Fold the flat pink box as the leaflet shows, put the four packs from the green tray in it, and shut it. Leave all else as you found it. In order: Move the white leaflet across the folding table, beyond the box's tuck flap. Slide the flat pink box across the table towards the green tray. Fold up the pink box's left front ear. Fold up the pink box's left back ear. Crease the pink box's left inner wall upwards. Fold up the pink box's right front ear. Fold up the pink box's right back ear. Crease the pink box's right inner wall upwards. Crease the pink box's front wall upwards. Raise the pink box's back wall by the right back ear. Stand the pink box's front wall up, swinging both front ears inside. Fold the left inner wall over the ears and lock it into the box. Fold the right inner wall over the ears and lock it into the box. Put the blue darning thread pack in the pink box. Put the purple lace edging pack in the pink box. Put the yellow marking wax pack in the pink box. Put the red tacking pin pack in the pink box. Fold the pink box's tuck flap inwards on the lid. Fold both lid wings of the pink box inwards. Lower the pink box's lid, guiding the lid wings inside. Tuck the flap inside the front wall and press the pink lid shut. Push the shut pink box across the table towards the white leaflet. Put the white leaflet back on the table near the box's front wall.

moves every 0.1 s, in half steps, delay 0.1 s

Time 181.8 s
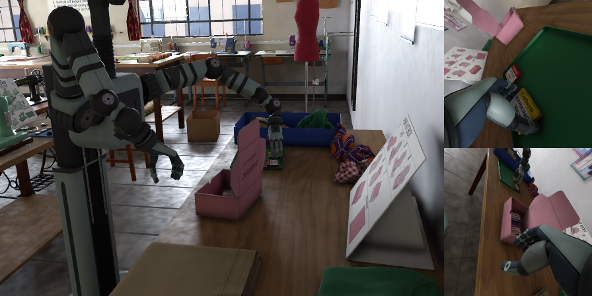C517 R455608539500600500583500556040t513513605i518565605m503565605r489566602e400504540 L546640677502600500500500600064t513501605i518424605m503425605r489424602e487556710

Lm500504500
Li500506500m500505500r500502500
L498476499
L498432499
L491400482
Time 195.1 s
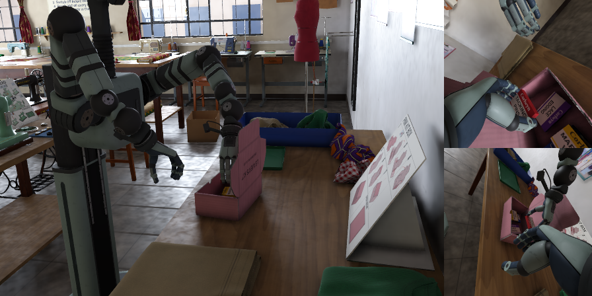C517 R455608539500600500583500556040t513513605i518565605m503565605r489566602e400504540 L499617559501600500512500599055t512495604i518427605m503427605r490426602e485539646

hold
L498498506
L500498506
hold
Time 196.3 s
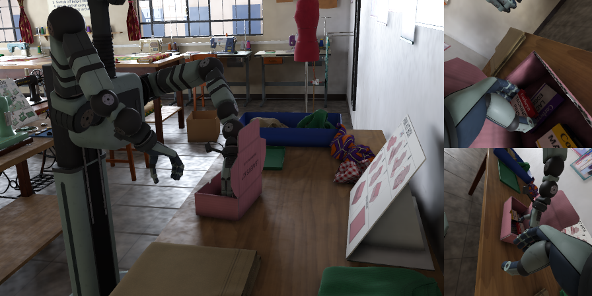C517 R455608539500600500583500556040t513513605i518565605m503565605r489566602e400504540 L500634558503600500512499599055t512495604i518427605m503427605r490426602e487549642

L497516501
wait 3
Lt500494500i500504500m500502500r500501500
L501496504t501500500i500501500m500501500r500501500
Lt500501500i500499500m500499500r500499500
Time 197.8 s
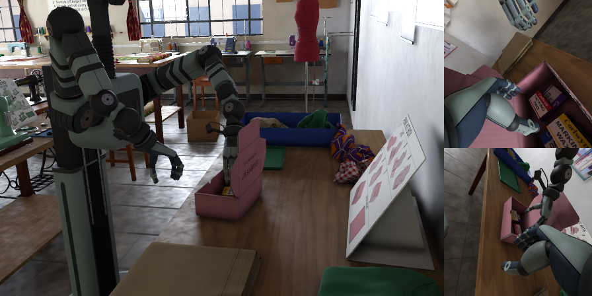C517 R455608539500600500583500556040t513513605i518565605m503565605r489566602e400504541 L502617565503600500510500600069t512502604i518420605m503420605r490419602e487538651

L536496602500492500500
L536498602500492500500
L535496599500492500500e505498582
L535496599500492500500
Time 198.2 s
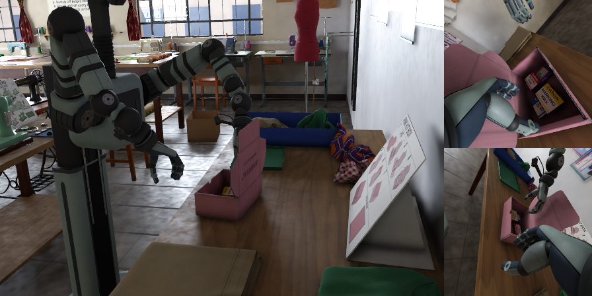C517 R455608539500600500583500556040t513513605i518565605m503565605r489566602e400504540 L510616586503600500504500600070t512502604i518420605m503420605r490419602e488534669

L537496600500492500500
L539494601498494499500
L539490599
L543482594494502500500
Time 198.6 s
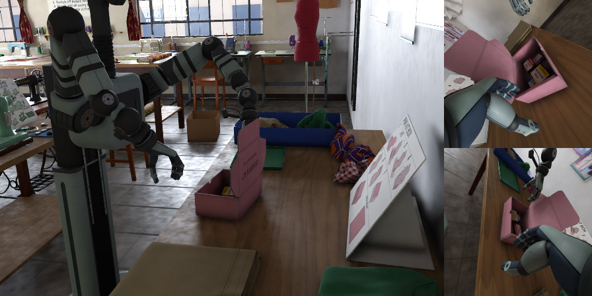C517 R455608539500600500583500556040t513513605i518565605m503565605r489566602e400504540 L518615607503600499498501600070t512502604i518419605m503420605r490419602e487534686

L549472590489508500500
L553462585485516501500
L554458574483520500500
L535470546487514500500
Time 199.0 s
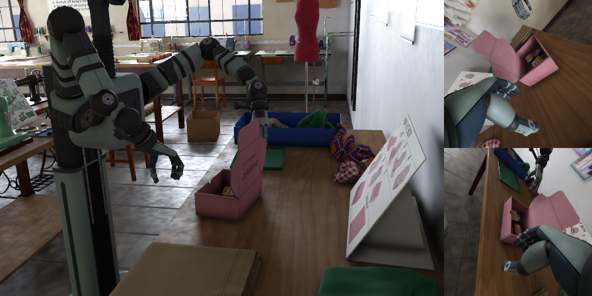C517 R455608539500600500583500556040t513513605i518565605m503565605r489566602e400504540 L528610625502600492504508600070t512502604i518419605m503420605r490419602e484536699

hold
hold
L496498499
B499499500
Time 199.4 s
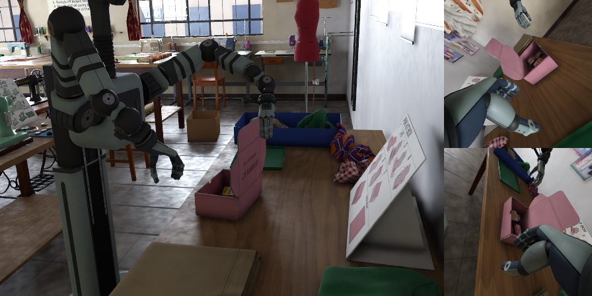C517 R455608539500600500583500556040t513513605i518565605m503565605r489566602e400504540 L533607631502599486510514599070t512502604i518419605m503420605r490419602e484537702

B492494499
B481485497
B469476496
B464472495
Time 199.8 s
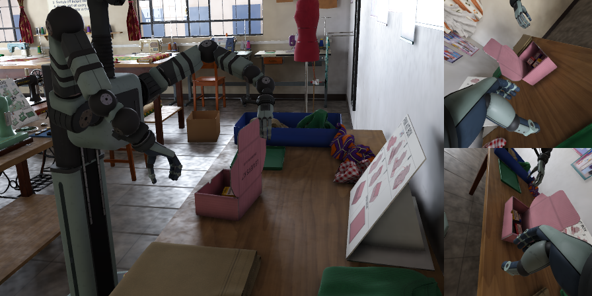C517 R452608538499600499583501555040t513513605i518565605m503565605r489566602e396504539 L530608630501599486510514599070t512502604i518419605m503420605r490419602e480537701

B466474495
B477482496
hold
hold
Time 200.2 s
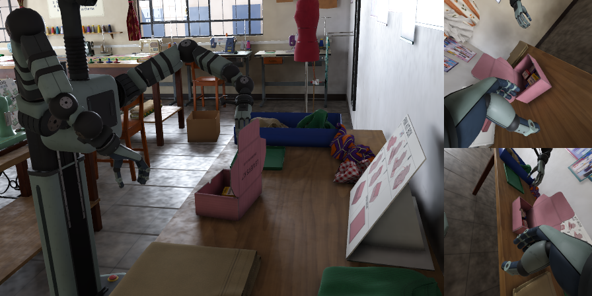C517 R431607531501600500584499554040t513513605i518565605m503565605r489566602e378504534 L511605622503599487512513598070t512502604i518419605m503420605r490419602e465537695

hold
hold
hold
hold
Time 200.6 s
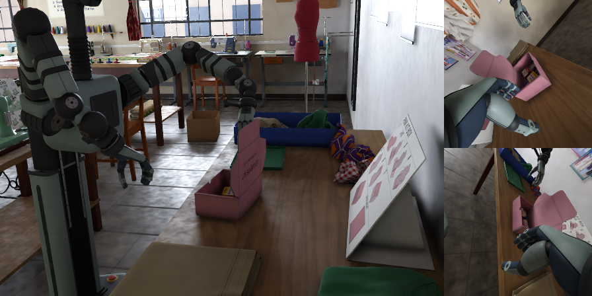C517 R435608532499600499584501554040t513513605i518565605m503565605r489566602e379505534 L514608623501599486511514598070t512502604i518419605m503420605r490419602e465537695

hold
hold
hold
hold
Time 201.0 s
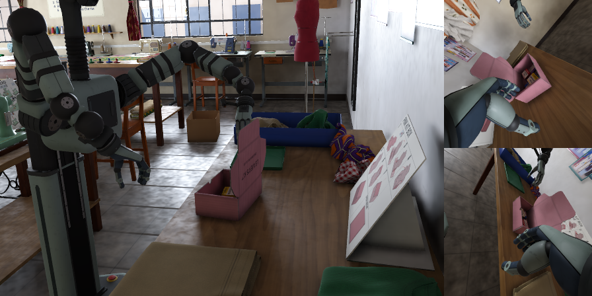C517 R433608532500600500584500554040t513513605i518565605m503565605r489566602e378504534 L513607622502599486512513598070t512502604i518419605m503420605r490419602e465537695

R530472500513512498500t500501500r500499500 L490500492498504499500t500498500i500501500m500501500r500501500
R563444501526526499500t500504499i500498500m500499500r500498500 L485504484496506501500t500494500i500504500m500504500r500504500
R583432500532532499500t501508499i500496500m500498500 L485506478495508502500t500491500i500508500m500507500r500507500
R585432500532532499500t500500499i500499500m500499500 L487508478495508502500t500490500i500510500m500510500r500510500
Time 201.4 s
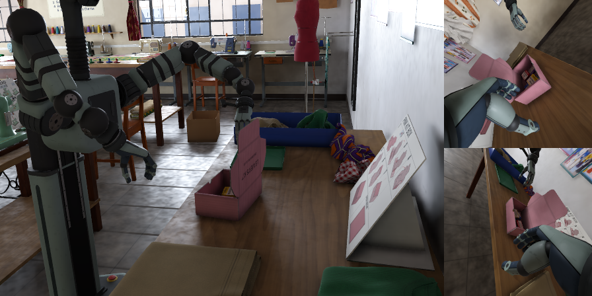C517 R440602532501600508588496547038t513514605i518565605m503565605r489565602e378505533 L512607621501599485514515598066t513500604i518421605m503421605r490420602e465538694

R582432502533532497500t500498500 L486508480495508502500t500494500i500510500m500510500r500511500
R580432503531534496500 L485508482496508501500t500495500i500505500m500505500r500505500
R582434504531534496500 L485510482496508501500t500499500i500501500m500501500r500504500
R582436508531532496500 L485512482496508501500t500494500i500502500m500501500
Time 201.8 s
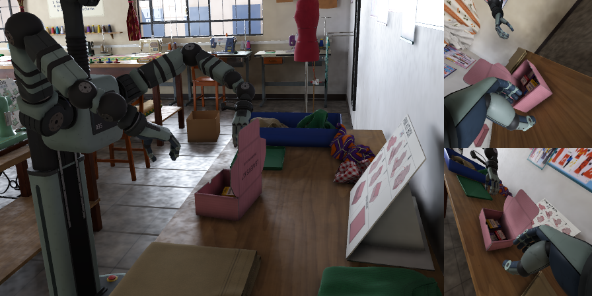C517 R458588533506595530596487523036t513515604i518564605m503564605r489565602e378507529 L509609616498598482519518596046t513491604i518432605m503432605r490432602e467540692

R583444517529530496500 L487514483496508501500t500499500m500502500r500501500
R585450528525530496500 L487514483497508501500i500501500m500501500r500501500
R585460543519528494500 L487514483497508501500t500496500i500503500m500502500
R583470553513526494500 L488516485497506501500t500499500i500501500m500501500
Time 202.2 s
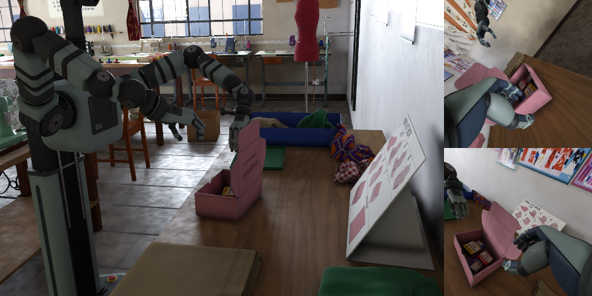C517 R476576536516587546598482498036t513515604i518564605m503564605r489564602e383509528 L507612612497598479525521595042t513488604i518434605m503433605r490433602e469542690

R582478563509524493500 L488518487496506501500
R580482569506522494500 L488518485496508501500i500499500
R580486569505520493500 L488518485497508501500
R580486569505520493500 L488518485497506501500
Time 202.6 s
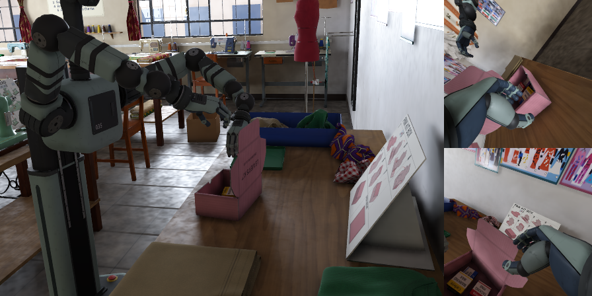C517 R494571549528582549596479480036t513515604i518564605m503564605r489564602e393509536 L504616609495597477529523593040t513487604i518435605m503434605r490434602e471544688

R580486569505522493500 L489516483497506501500
R573484564505520493500 L488516485497506501500
R545490541504512495500
R514496515 L495502496
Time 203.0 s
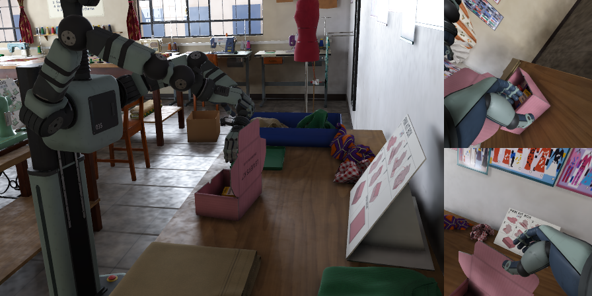C517 R511568562538580547591476466036t513515604i518564605m503564605r489564602e404510548 L503620606493597476533525591040t513487604i518434605m503434605r490434602e472547685

R496498499501502498500
hold
hold
hold
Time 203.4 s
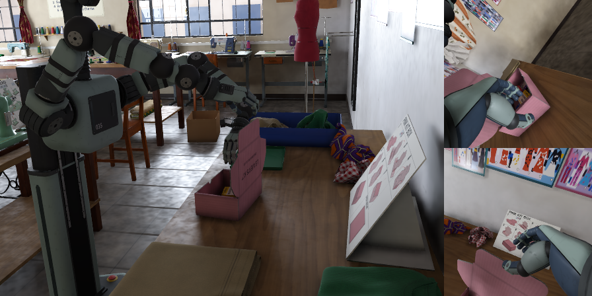C517 R513568564541579547590476463036t513515604i518564605m503564605r489564602e406511549 L502620605493597476534525591040t513487604i518434605m503434605r490434602e472548684

L497500501
R496498499
hold
hold
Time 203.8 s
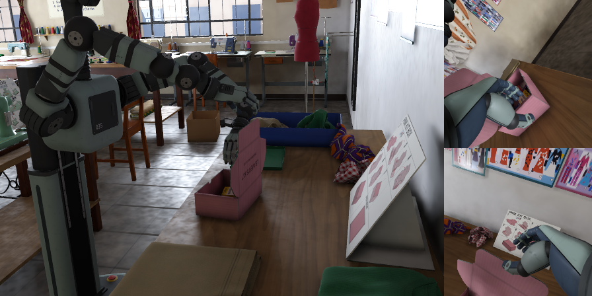C517 R513568564541579547590475463036t513515604i518564605m503564605r489564602e406511549 L502620605492597476534525591040t513487604i518434605m503434605r490434602e472548684

hold
hold
Re502510475
Re500518453
R497500497e499526442
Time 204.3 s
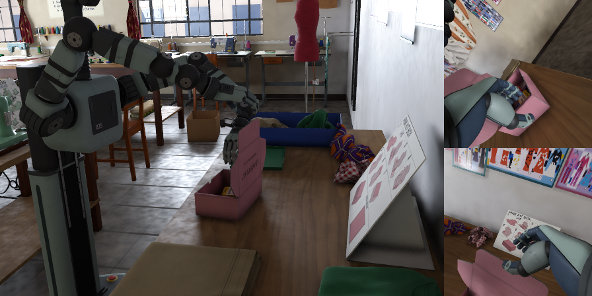C517 R513568565541579546590475463036t513515604i518564605m503564605r489564602e405511548 L502620605493597476534525591040t513487604i518434605m503434605r490434602e472548685

Re502530446
R497500497e504532448
Re505534451
Re508538454
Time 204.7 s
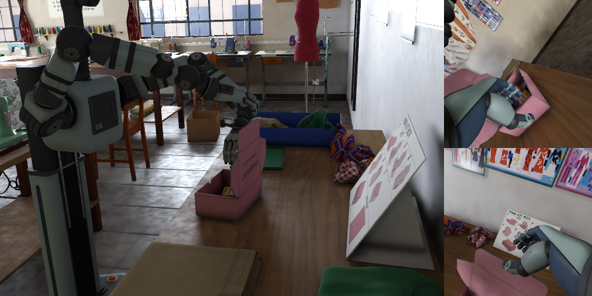C517 R513568564541579547590475464036t513515604i518564605m503564605r489564602e405516536 L502620605493597476534525591040t513487604i518434605m503434605r490434602e472548685

Re509542457
R496500499e512544462
R497516503t500503500i500496500m500496500r500496500e512534477 L498504499
R499540510498500499500t500505500i500495500m500495500r500495500e517524493 L497512501500502500500
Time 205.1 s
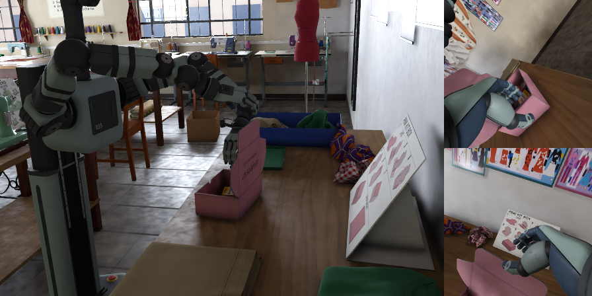C517 R513568564541579547590475464036t513515604i518564605m503564605r489564602e405524527 L502620605493597476534525591040t513487604i518434605m503434605r490434602e472548685

R500556519497500497500i500495500m500495500r500495500e525522502 L496520501
R503562520497502497500t500504500i500495500m500495500r500495500e528526504 L496522501
R504546514497502497500t500503500i500495500m500495500r500495500 L496522501499500497500
R500520506t500503500i500495500m500495500r500495500 L496520499
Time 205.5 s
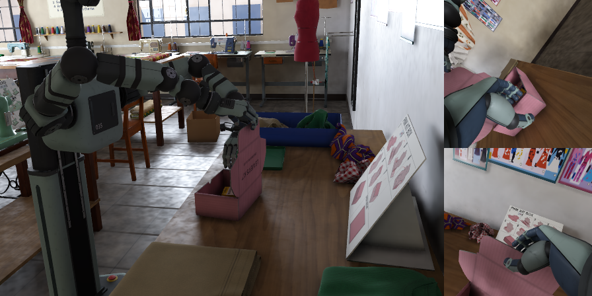C517 R514580567542579545589473463024t513520604i518557605m503557605r489558602e409528526 L502625605492597476535525590040t513487604i518434605m503434605r490434602e473550684

Rt500503500i500495500m500495500r500495500 L496516501500500500500
Rt500504500i500495500m500495500r500495500
Rt500504500i500495500m500495500r500495500
Rt500504500i500494500m500495500r500495500
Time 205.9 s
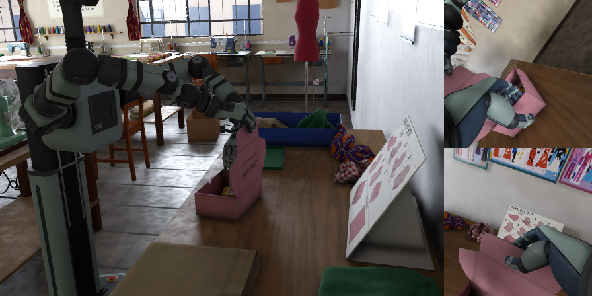C517 R514581568543579544589472463015t513524604i518551606m503551605r489551602e410529527 L502625605493596474535527590041t513487604i518434605m503434605r490434602e474551684

Rt500504500i500494500m500495500r500495500
Rt500504500i500493500m500495500r500495500
R496500501493498485500t499504500i500494499m500495500r500495500 L497514501
R490502503483498458500t499504500i500499499m500496500
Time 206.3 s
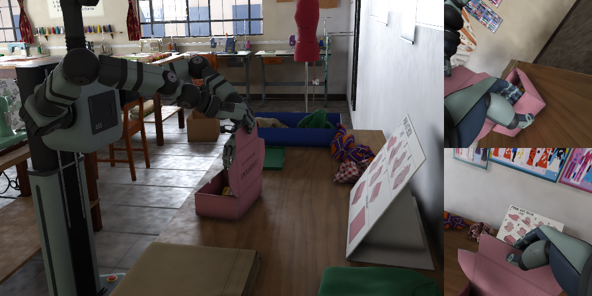C517 R514581568544579544589471464004t513529604i518545606m503545605r489545602e410529527 L502625605493596474535527590041t513487604i518434605m503434604r490434602e474551684

R483506507476500441500 Li500501500m500501502
R480508508475500438500t501511496i499491497m500497498r500495500
R478512509478500443500t503521490i498482493m501494496e520558480
R475514510481500451500t504528485i497476489m501492495e529564489
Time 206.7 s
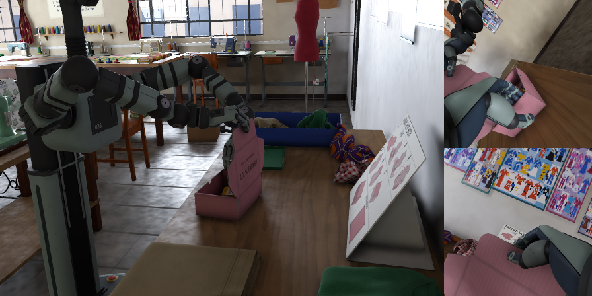C517 R512581569571562533570434472000t513532604i518546606m503542605r489541603e410534523 L502625605493596473535527590040t513487604i518434605m504434605r490434602e474551684

R476518508483500458500e541558510 Lm499500502
R473526510486500467500
R471538511489500477500t502526486m501494496
R473548510495502490500i497477488r502495497 Lm500499502
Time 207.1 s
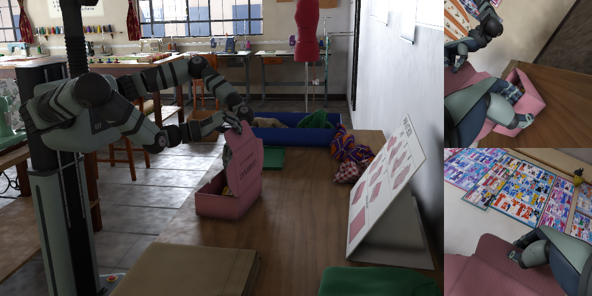C517 R506583571586544527550416480000t514533603i519545606m503541604r489539603e417544523 L502625605493596473535527589040t513487604i518435605m503434605r490434602e474551684

R481556506500502500500
R491550501500500506500t501524487i497479489m500491495r502491495
Ri498481490r502489494
R503520497t504528485i498485492m499492496r503487493
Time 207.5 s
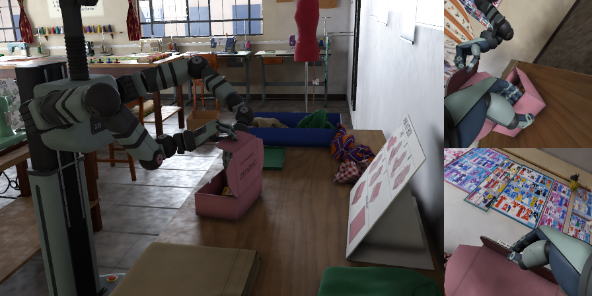C517 R503590573587542527548414481000t512531604i518540605m506543604r488545604e421551526 L502625605493596473535527590040t513487604i518435605m503434605r490434602e474551683

hold
hold
R500518506504500506500t503523490i498489495m498493497r502492497
R498518516504500508500t501509497i499496498m499497499r501496498
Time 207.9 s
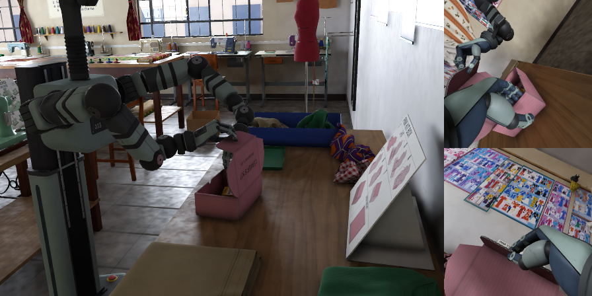C517 R503590573587542526547414481000t512531604i518540605m506543604r488545604e422552526 L502625605493596473535527589040t513487604i518435605m503434605r490434602e474551683

R498522518504498512500t501500500i499500500m501500500r500499500
R499526515504498514500t501500500i498501500r500500499 Lm500499502
R500526513507498517500t501500500i500501500m501500499r501499499 L499516504
R500524511508498520500i500501500r501497499 Lm500497502
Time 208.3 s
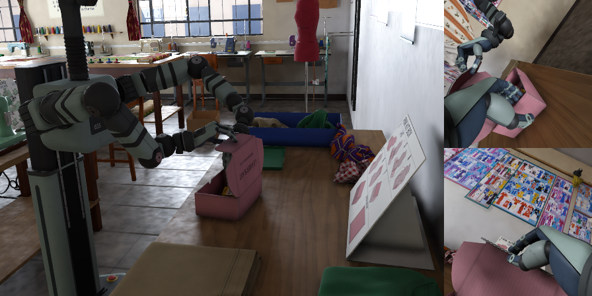C517 R502592574585546526552417479004t510528604i518542605m506546606r487552605e421551526 L502625604493596474535527590039t513487604i518435605m503436605r490434602e474551683

R501524509510498520500t502500499i500503499m500500498r501496498
R499528508509498522500t503497499i500509500m500504499r501498497 Lm500497502
R500532506509498522500t504493499i499515500m499508499r502499496
R501530504511498523500t504490500i499515501m497511499r502503497
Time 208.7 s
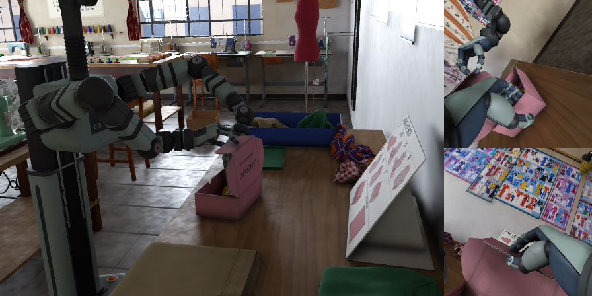C517 R501594575579554529561425474013t511523604i518547605m507551605r487562605e418547524 L502625605493596473535527590040t513487604i518435605m503434605r490434602e474551683

R501528504511496523500t503486500i499513501m497514500r502503497
R501524503509498522500t500491500i500510500r502500496
R499522502507498522500t499497500m499505501
R497518503508498520500 L499510504506498502500
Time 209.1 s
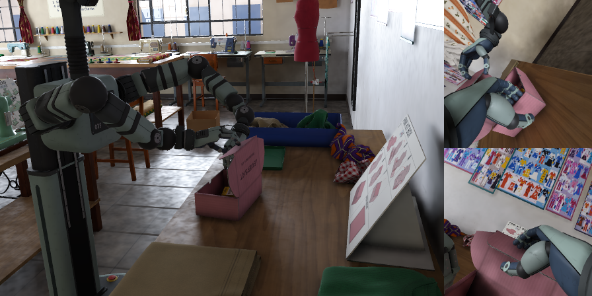C517 R501598576571562532570435471041t514511604i518564605m504566605r491574600e415546520 L502625605493596473535527590040t513487604i518434605m503434605r490434602e474551684

R475512510t499502500r500493500 L506482513505492510500
R454504516504500508500r499492500 L516452521505484521500m500499502
R440496508506500506500r499493501 L524442521502474535500m500501500
R438490489510500508500r499493501 L524456523501464545500m500502499
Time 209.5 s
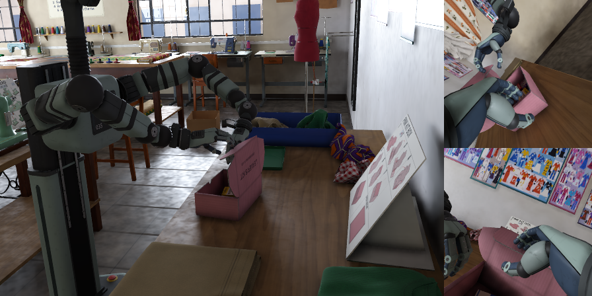C517 R495599578566566535575441469041t513513604i518566605m504566605r491568600e412544519 L504620608485596475525529592041t513487604i518435605m503432607r490434602e473550686

R451494453519498513500r499494501 L526472522501460551500
R469498421526498518500r499500501 L529476521501460551500m500501499
R475502404529498521500r499503501 L529476519500460553500
R475500402528498523500 L527476518500460553500
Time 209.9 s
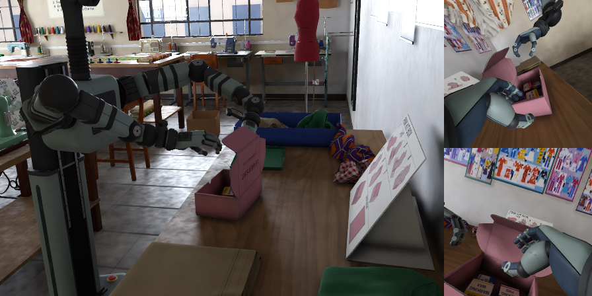C517 R486598567559567544580454462040t513513604i518566605m504566605r490563601e400543510 L509613612460586467487530594040t513487604i518435605m503434606r490434602e472555691

R475500402528498523500 L527478520499458551500
R477500403529500521500 L529478519497458550500
R477502405529500521500e427522472 L533478516493454549500
R477502405529498521500 L535482508488452545500
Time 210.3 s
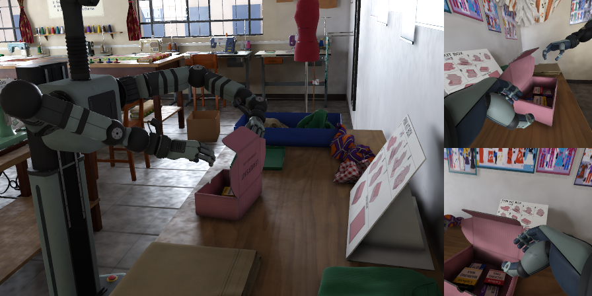C517 R481598547549565559586475456040t513513604i518566605m504566605r490566602e381544501 L515608615444567451450520585040t513487604i518435605m503434605r490434602e471561696

R481502404529498519500 L538484501485448537500
R493504406531500513500 L541486493480446531500
R521508418538506501500 L543488488476444525500e484542526
R549516433542510489500 L541492485475442523500e486544521
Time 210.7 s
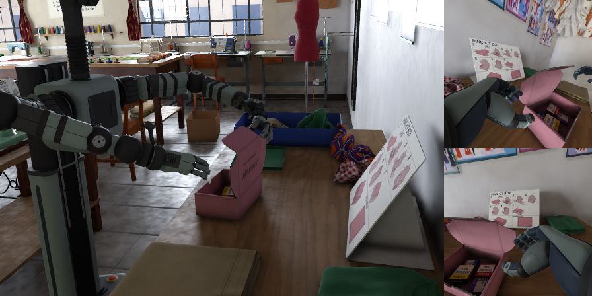C517 R479598528542555572588495453040t513513604i518566605m504566605r490566602e371549498 L524604614452545424419511558040t513487604i518435605m503434605r490434602e469568703

R571520449542514479500 L545492482476442521500
R575518461538514475500 L542490483476446519500
R548514479526510482500 L525496490485464514500
hold
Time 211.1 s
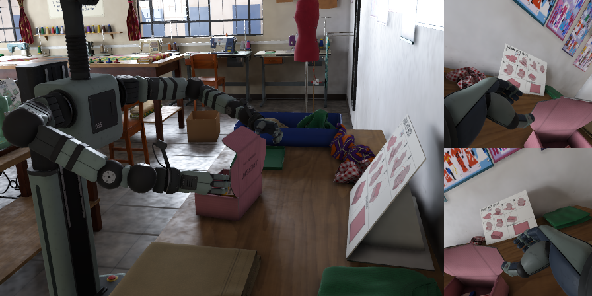C517 R494601518553527580583499445040t513513604i518566605m504566605r490566602e382559497 L534602610481525405402505521040t513487604i518435605m503434605r490434602e466575706

hold
hold
hold
hold
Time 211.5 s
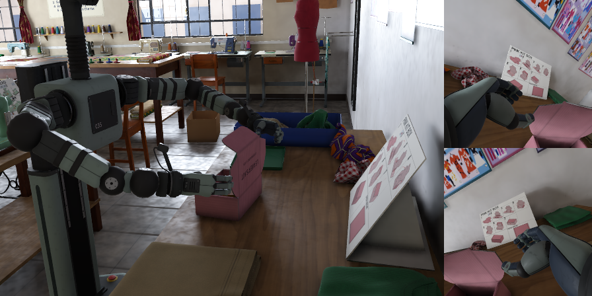C517 R494601518555524580583498444040t513513604i518566605m504566605r490566602e384562498 L534602610483524404402504518040t513487604i518435605m503434605r490434602e466576706

L499500497
R499500502 L499500497
hold
L498498499
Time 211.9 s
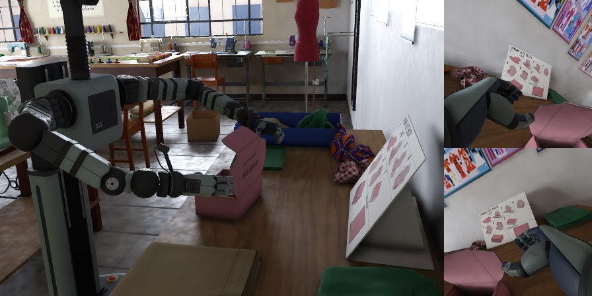C517 R495601518555524580583498444040t513513604i518566605m504566605r490566602e384562498 L534602609483524404402504518040t513487604i518435605m503434605r490434602e466576706

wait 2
R509498533500504500500t500504501i500497501m500496500r500497501 L482498472501496498500t500497500i500503500m500504500r500504500
R521498567498508499500t500505501i500495501m500495500r500495501 L469498444501492498500t500495500i500505500m500505500r500505500
R526498581498510499500i500495500m500495500r500495500 L464498428500490500500i500505500m500505500r500505500
R525498573500510500500t500505500i500494500m500495500r500494500 L468498434500490500500t500496500i500505500m500505500r500505500
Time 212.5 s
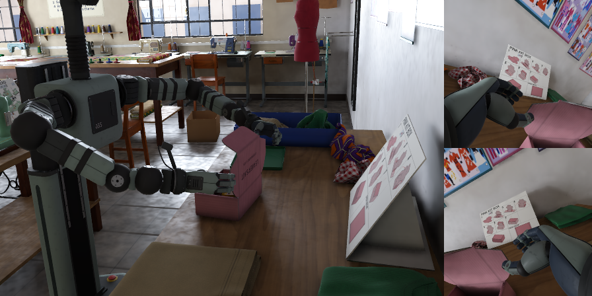C517 R497601524557524579581498442035t513515605i518563606m504563605r490563602e387561499 L532602603486525404401505516035t513485604i518437605m503437605r490437602e467576704

R516498546t500506500i500493500m500495500r500494500 L479498458500494500500t500496500i500505500m500505500r500505500
Ri500494500m500495500r500495500 L491500484i500505500m500506500r500505500
Rt500505500i500493500m500495500r500494500 Lt500496500i500505500m500506500r500505500
Rt500505500i500493500m500495500r500494500 Lt500496500i500505500m500506500r500505500
